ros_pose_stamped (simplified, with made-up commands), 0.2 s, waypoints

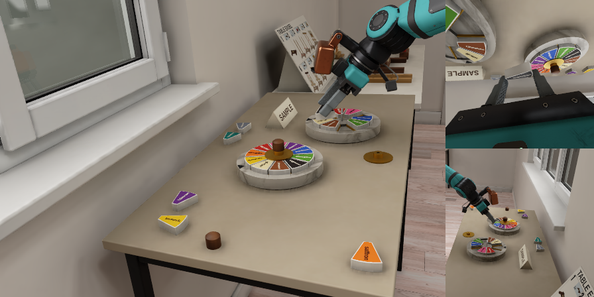R 579 -305 120, 65 -1 -76, -7 99 -7, 53. Camera 551 712 447, 26 -89 -38, -97 -24 -10
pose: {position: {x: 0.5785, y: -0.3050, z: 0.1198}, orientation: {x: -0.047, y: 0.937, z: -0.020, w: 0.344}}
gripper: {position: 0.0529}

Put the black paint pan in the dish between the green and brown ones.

pose: {position: {x: 0.5303, y: -0.3900, z: 0.0853}, orientation: {x: -0.065, y: 0.922, z: 0.002, w: 0.381}}
gripper: {position: 0.0431}
